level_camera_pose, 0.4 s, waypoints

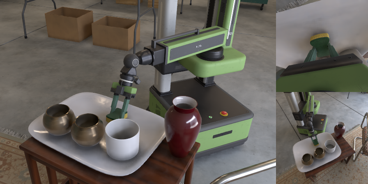R -85 770 1091, -25 88 -41, 86 0 -52, 44. Camera 1253, 1 51 86, 100 -2 0
R479693523475588459586500448044

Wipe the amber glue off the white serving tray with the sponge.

R473694526477590462586500448041
